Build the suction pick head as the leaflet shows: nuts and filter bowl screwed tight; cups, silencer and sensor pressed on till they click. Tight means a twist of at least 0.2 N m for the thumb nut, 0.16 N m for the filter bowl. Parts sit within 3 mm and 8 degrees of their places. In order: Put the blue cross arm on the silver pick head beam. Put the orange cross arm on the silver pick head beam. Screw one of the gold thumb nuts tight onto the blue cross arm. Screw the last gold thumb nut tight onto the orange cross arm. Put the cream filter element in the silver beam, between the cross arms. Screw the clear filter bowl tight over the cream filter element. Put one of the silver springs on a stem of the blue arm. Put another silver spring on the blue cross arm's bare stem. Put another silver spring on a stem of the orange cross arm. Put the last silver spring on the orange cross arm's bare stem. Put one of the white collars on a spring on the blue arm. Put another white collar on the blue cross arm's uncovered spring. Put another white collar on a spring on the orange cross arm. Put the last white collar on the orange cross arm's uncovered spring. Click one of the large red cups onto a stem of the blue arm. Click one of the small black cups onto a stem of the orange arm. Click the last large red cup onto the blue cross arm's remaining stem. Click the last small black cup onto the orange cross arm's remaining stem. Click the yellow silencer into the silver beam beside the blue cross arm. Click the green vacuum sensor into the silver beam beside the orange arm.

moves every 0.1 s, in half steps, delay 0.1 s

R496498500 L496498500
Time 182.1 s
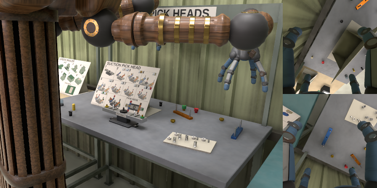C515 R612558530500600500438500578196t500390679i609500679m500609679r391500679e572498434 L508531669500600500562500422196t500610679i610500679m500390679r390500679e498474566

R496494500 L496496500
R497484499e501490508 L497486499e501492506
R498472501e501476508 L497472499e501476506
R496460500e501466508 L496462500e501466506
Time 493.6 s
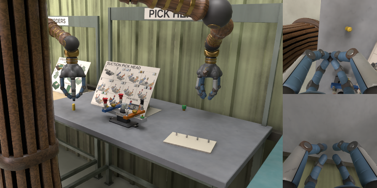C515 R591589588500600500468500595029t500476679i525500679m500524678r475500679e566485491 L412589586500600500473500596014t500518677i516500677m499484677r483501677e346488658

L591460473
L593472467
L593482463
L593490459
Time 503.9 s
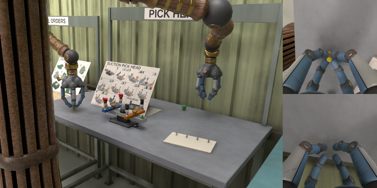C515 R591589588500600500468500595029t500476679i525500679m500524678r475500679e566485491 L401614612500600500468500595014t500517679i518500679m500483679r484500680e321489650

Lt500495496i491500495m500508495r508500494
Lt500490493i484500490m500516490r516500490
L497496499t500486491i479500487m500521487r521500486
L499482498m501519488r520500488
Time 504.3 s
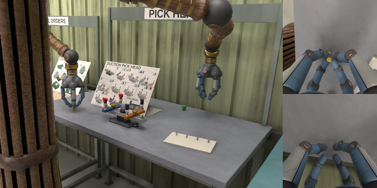C515 R591589588500600500468500595029t500476679i525500679m500524678r475500679e566485491 L401614612500600500468500595011t500515678i516500678m499484678r485500678e321489650

L499464498t500487493
L503446497
L510434493500498500500m501518489
L526428484500496500500
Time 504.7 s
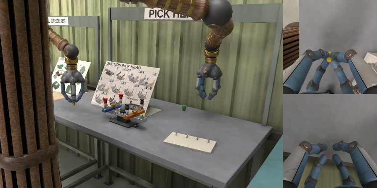C515 R591589588500600500468500595029t500476679i525500679m500524678r475500679e566485491 L402603611500600500467500594011t500515678i516500678m500485678r486500678e320482652

L546428475500494500500
L564442467501492502500
L577460461501490502500
L583478456498490501500
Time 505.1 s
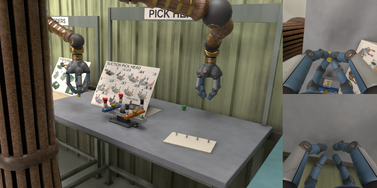C515 R591589588500600500468500595029t500476679i525500679m500524678r475500679e566485491 L415590605500600501461499592011t500515678i516500678m500485678r486500678e333483656

L585490455500490500500
L587496455500490500500
L587498455499488498500
L583500456499488498500
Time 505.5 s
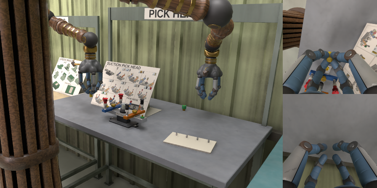C515 R591589588500600500468500595029t500476679i525500679m500524678r475500679e566485491 L435589595499600500453500589011t500515678i516500678m500485678r486500678e356494657

L580502458501490497500
L571506462502492499500
L559510470500492500500e570526486
L537518479e543518489
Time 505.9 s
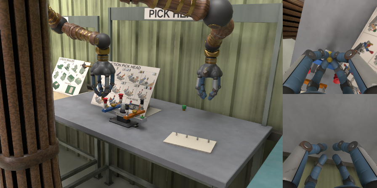C515 R591589588500600500468500595029t500476679i525500679m500524678r475500679e566485491 L450590587499600500448499585011t500515678i516500678m500485678r486500678e371500655

L517522490501498497500
L505514496
hold
hold
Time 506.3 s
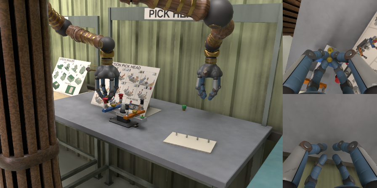C515 R591589588500600500468500595029t500476679i525500679m500524678r475500679e566485491 L454593585499600500446499584011t500515678i516500678m500485678r486500678e378504653

hold
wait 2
L496498500
L494498501
hold
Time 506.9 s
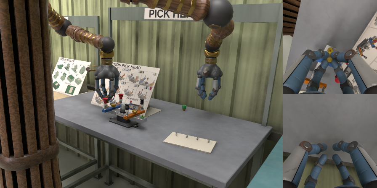C515 R591589588500600500468500595029t500476679i525500679m500524678r475500679e566485491 L454593585500600500447500585011t500515678i516500678m500485678r486500678e377504653

hold
hold
L498504501
L498508501
L498510501
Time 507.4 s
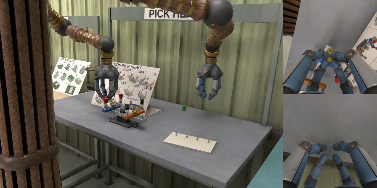C515 R591589588500600500468500595029t500476679i525500679m500524678r475500679e566485491 L454594586500600500447500585011t500515678i516500678m500485678r486500678e377504653

L496510502
L496510500
L497508499
L497508499
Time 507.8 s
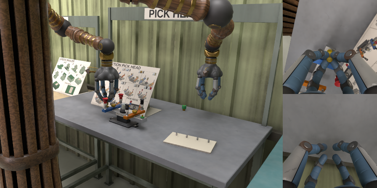C515 R591589588500600500468500595029t500476679i525500679m500524678r475500679e566485491 L454596586500600500447500585011t500515678i516500678m500485678r486500678e377505652

L497508499
L497508499
L497508499
L496512500
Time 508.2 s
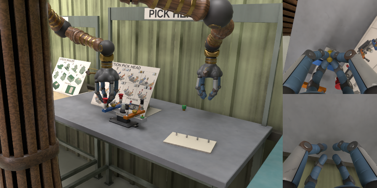C515 R591589588500600500468500595029t500476679i525500679m500524678r475500679e566485491 L454598586500600500447500585011t500515678i516500678m500485678r486500678e377506652

L496514500
hold
L497512499
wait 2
L497506499
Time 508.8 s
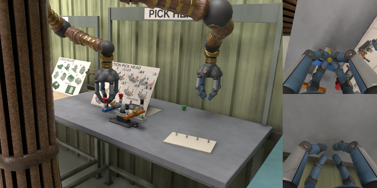C515 R591589588500600500468500595029t500476679i525500679m500524678r475500679e566485491 L454598586500600500447500585011t500515678i516500678m499485678r486500678e377506652

L497500499
L497498499
L497494499
hold
hold
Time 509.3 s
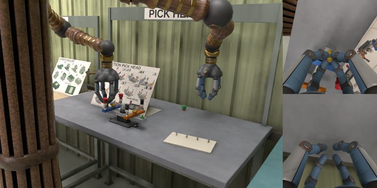C515 R591589588500600500468500595029t500476679i525500679m500524678r475500679e566485491 L454598586500600500447500585011t500515678i516500678m499485678r486500678e377506652

hold
hold
R487498515t500497500i503500500m500503501r497500500 L497496499t500493497i490500495m500510495r510500495
R476498530 L497498499t500499500i499500500m500501500r501500500
R465498544e490502552 Lt500501500i501500500m500499500r499500500
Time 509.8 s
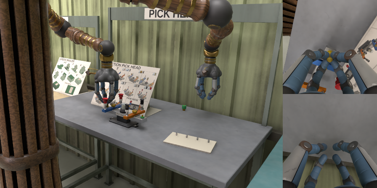C515 R589589591500600500468500595033t500474679i526500679m500526679r474500679e565485494 L454598586500600500447500584012t500516679i517500679m499484678r485500679e377506652

R459498555m500502500e487502565 Lt500501499i501500499m500498499r499500499
R453498567e482506572 Lt500502499i502500499m500498499r498500499
R446498576500502500500e476510579 L497496499t500502499i502500499m500497499r498500499
R444504580e470512586 L497478499t500504500i504500500m500496500r496500500
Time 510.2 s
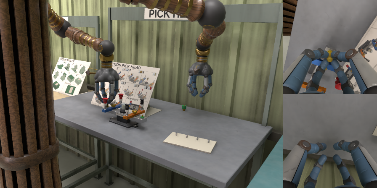C515 R579589606499600500469500595036t500473679i528500679m500528679r472500679e562485507 L454598586500600500447500585017t500519678i519500678m499482678r483500678e377506652

R445512577e465516583 L494458505i503500500m500497500
R451530568e461526579 L482452523m500498501r496500501
R459550555 L469458544t500501500m500498501
R471560537 L455470566t500501500
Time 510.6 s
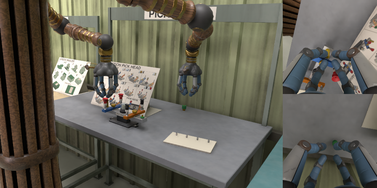C515 R569596621499600499469500595036t500473679i528500679m500528679r472500679e554490524 L451588591500600501446500584024t500522678i522500678m499478678r479500679e371499655

R484558518501502497500 L445482583r499500500
R492550506 L441490588i501500500r499500500
R497536499 L442494587i501500501e407452507
R498518496 L442496587m501500500e413452501
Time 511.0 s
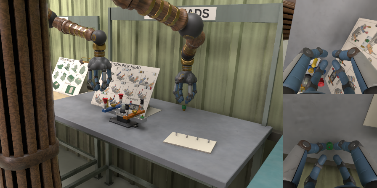C515 R566608624500600499470501595036t500473679i528500679m500528679r472500679e549497529 L438586611500600500447500585025t500522678i523500678m499478678r478500679e349489658

L443498589e415458496
L443500589e422464491
R501498497 L443500589e427464489
L443500589e435464487
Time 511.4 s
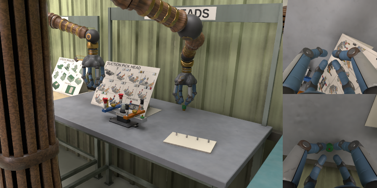C515 R567608624500600500470500595036t500473679i528500679m500528679r472500679e549498528 L425586631500600500447500585025t500522678i523500679m500478678r478500679e330480656

L444500586
L450502575
L459506564
L469510549
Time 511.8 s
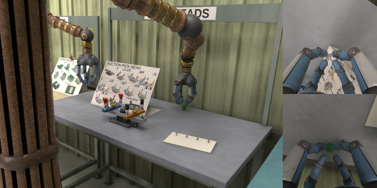C515 R566608624500600500470500595036t500473679i528500679m500528679r472500679e549498528 L414587649500600500447500585025t500522678i523500679m500478678r478500679e318475652

L478510534
L489506514
hold
hold
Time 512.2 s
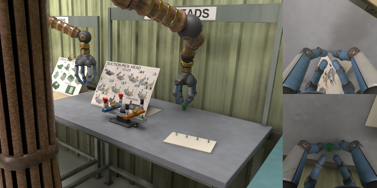C515 R567608624500600500470500595036t500473679i528500679m500528679r472500679e549498528 L411589654500600500447500585025t500522678i523500679m500478678r478500679e316475651

hold
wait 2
R500496496 L501498497
L502498495
L502498495
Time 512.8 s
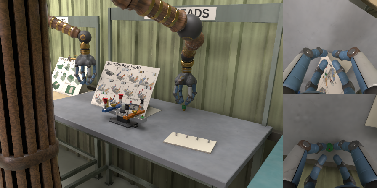C515 R567608624500600500470500595036t500473679i528500679m500528679r472500679e549498528 L411589654500600500447500584025t500522678i523500679m500478678r478500679e316475651

R500498496
hold
hold
R499510498
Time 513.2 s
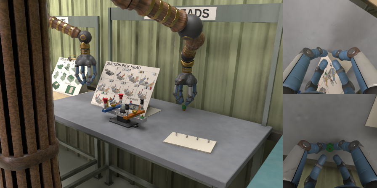C515 R567608624500600500470500595036t500473679i528500679m500528679r472500679e549498528 L412589653500600500447500585025t500522678i523500679m500478678r478500679e316475651

R499524498
R501526497
R501520497e484510518
R500516496
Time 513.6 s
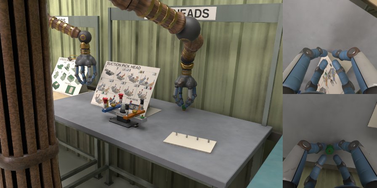C515 R567613624500600500470500595036t500473679i528500679m500528679r472500679e547501530 L412589653500600500447500585025t500522678i523500679m500478678r478500679e316475651

R498510496
R500504496
R501500497
hold
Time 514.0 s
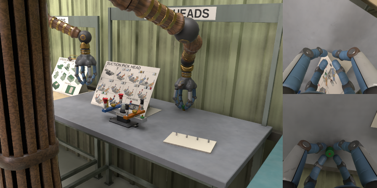C515 R567615624500600500470500595036t500473679i528500679m500528679r472500679e546501531 L412589653500600500447500585025t500522678i523500679m500478678r478500679e316475651

hold
Rt500503500i497500500m500497500r502500500
Rt500505500i495500500m500495500r505500500
Rt500505500
Rt500505500i495500500m500495500r505500500
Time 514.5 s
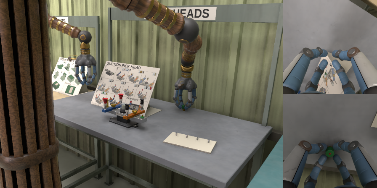C515 R567615624500600500470500595029t500476679i525500679m500525679r475500679e546501531 L412589653500600500447500585025t500522678i523500679m500478678r478500679e316475651

Rt500505500i495500500m500495500r505500500
Rt500505500i495500500m500495500r505500500
Rt500500499i499500500m500499500r505500500
Rt500504497i495500497m500494497r504500497
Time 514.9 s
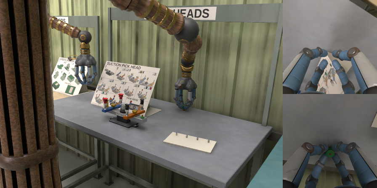C515 R567615624500600500470500595023t500480680i521500680m500522680r479500680e546501531 L412589653500600500447500585025t500522678i523500679m500478678r478500679e316475651

Rt500510495i487500493m500486493r512500493 L501498497
Rt500514493i481500489m500480489r517500489
R498496496t500511495i484500492m500484492r514500493
R498480496i485500492
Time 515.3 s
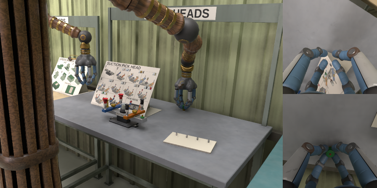C515 R567615624500600500470500595020t500481679i520500679m500521679r480500678e546501530 L412589653500600500447500585025t500522678i523500679m500478678r478500679e316475651

R499460494
R500444485
R499434474500498500500t500511494i484499492m501483491r515500492e531462471
R496432451i483499491m501482490r516500491e540458452
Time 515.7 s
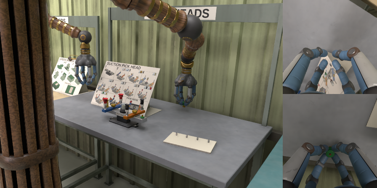C515 R567606622501600500470500595020t500481679i520500679m499521679r480500679e552495524 L412589653500600500447500585025t500522678i523500679m500478678r478500679e316475651

R493436431501496502500t500513493i481499490m501480489r518500490e544464432
R489450415t500514492i480499488m501479487r519500488e541472420
R482464405499496503500r519500489e535478417
R477474403e528484420
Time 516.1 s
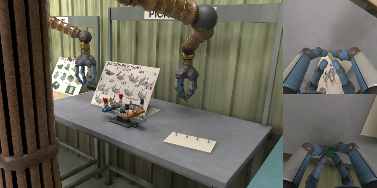C515 R565594607501600501467500594020t500481679i520500679m500520679r481500678e562487505 L412589653500600500447500585025t500522678i523500679m500478678r478500679e316475651

R471480406499496503500m501479488r519501489e521486420
R463486407499494503500e517488425
R457492408497494503500e512490429
R449496411496496502500e507496433
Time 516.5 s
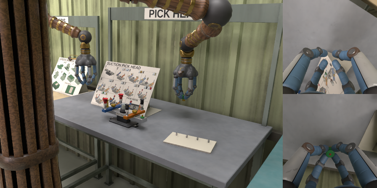C515 R557590586501600501464499593020t500481679i520500679m500520679r481500678e567483485 L412589653500600500447500585025t500522678i523500679m500478678r478500679e316475651

R443498416498496501500e504498439
R435500422498494501500e502496446
R430500426499494503500e499500454
R424500433499496503500e498504461
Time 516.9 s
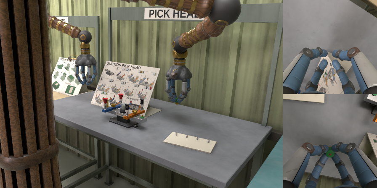C515 R544590568501600501460500592020t500481679i520500679m500520679r481500678e567482471 L412588653500600500447500584025t500522678i523500679m500478678r478500679e316475651

R420500439498496501500e498506475
R416502443498494501500e497510484
R412502449e496516491
R411504457498496501500
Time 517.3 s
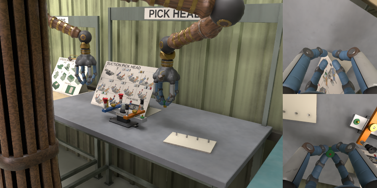C515 R526590555501600501457500590020t500481679i520500679m500520679r481500678e566484465 L412589653500600500447500585025t500522678i523500679m500478678r478500679e317475651

R411504463498496501500
R419506470498496501500
R431508478
R454514485501498502500
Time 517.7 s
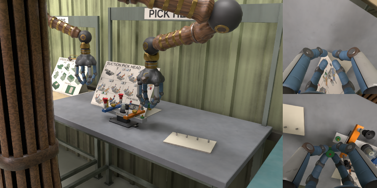C515 R507591548501600500454500589020t500481679i520500679m500520679r481500678e565491468 L412588653500600500447500585025t500522678i523500679m500478678r478500679e317475652

R474520492499498503500
R489514494
hold
hold
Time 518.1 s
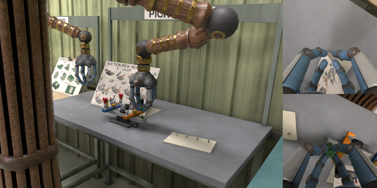C515 R502595547500600500454500589020t500481679i520500679m500520679r481500678e564493469 L412589653500600500447500585025t500522678i523500679m500478678r478500679e317475652

hold
R501502497
R501506497
R500508496
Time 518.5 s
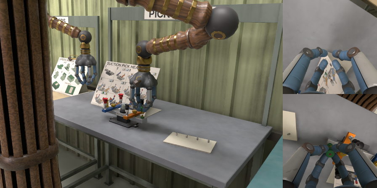C515 R503595547500600500454500589020t500481679i520500679m500520679r481500678e564493469 L412589653500600500447500585025t500522678i523500679m500478678r478500679e317475651

R499508498
R499508498502500499500
R499508498
R499508498
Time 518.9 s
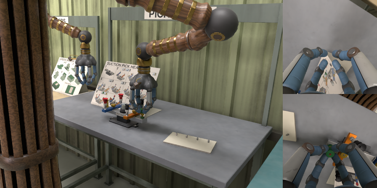C515 R503597547500600500454500589020t500481679i520500679m500520679r481500678e564495468 L412589653500600500447500585025t500522678i523500679m500478678r478500679e317475651

R499510498
R499510498
R499508498
R498508496
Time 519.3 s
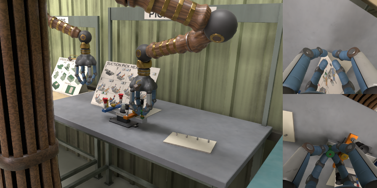C515 R503599547500600500454500589019t500481679i520500678m500520679r481500678e563496468 L412588653500600500447500585025t500522678i523500679m500478678r478500679e317475652

R500512496
hold
hold
hold
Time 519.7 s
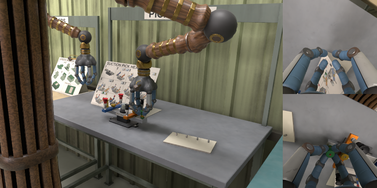C515 R503599547500600500454500589019t500482678i520500678m500520679r481500678e563496468 L412589653500600500447500585025t500522678i523500679m500478678r478500679e317475652

R498504496
R498500496
R498496496m502479488r518501490
R498494496
hold
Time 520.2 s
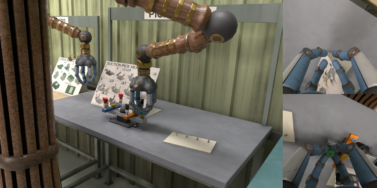C515 R503599547500600500454500589020t500481678i520500678m500520679r481500678e563496468 L412589653500600500447500585025t500522678i523500679m500478678r478500679e317475652

R498494496
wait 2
R499496498t500507496i489499494m501489494r510500495
R499498498t500500501i499500500m500499500r501500500
Rt500499500i501500500m500501500r499500500
Rt500499500i501500500m500502500r498500500
Rt500498499i502500499m500502499r498500499
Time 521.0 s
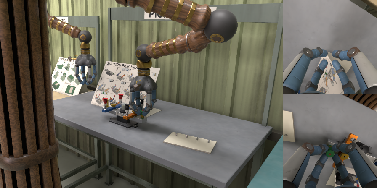C515 R503599547500600500454500589024t500479679i522500679m500523679r478500679e563496468 L412588653500600500447500585025t500522678i523500679m500478678r478500679e317475651

R499496498t500498499i502500499m500502499r498500499
R500480496t500491500i509500500m500508500r492500500e503484507
R500462496t500490500m500508500r491500500
R499446498
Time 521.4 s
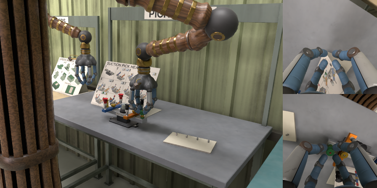C515 R503595546500600500454500589037t500472679i528500678m500528679r473500678e564493468 L412588653500600500447500585025t500522678i523500679m500478678r478500679e317475651

R499432498i504500500
R500420496r498500501
R503412492i501500500
R507410486
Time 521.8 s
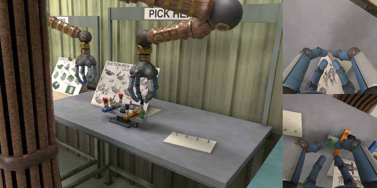C515 R503577546500600501454500589044t500468679i532500678m500531679r468500679e567483466 L412589653500600500447500585025t500522678i523500679m500478678r478500679e317475651

R510416478e509436476
R519444463
R526474451
R524496456
